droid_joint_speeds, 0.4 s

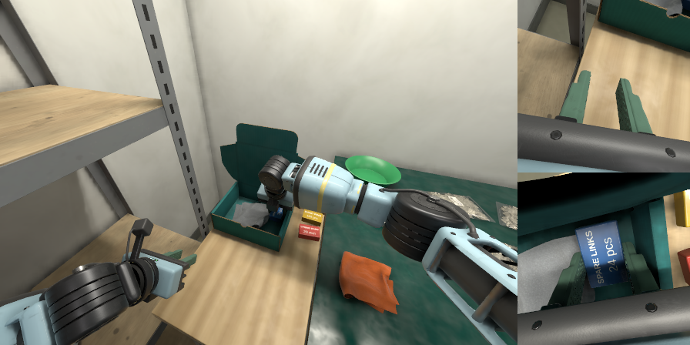R joints 105 17 -83 66 62 -84 80, 654 -138 27, 20 -13 -97, -51 -86 1, 41. L joints 67 43 -51 136 28 -81 45, 480 129 101, 65 -30 -70, -42 -91 0, 30. Torso joints 358. Base. Head -8 36. Camera 218 -12 525, 80 -11 -59, -14 -99 0

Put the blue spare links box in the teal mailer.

[-0.01, -0.01, 0.00, -0.01, -0.01, 0.01, 0.00, 0.65, 0.00, 0.00, 0.00, 0.00, 0.00, 0.00, 0.00, 0.73, 0.000, 0.000, 0.000, 0.000, 0.00, 0.00]
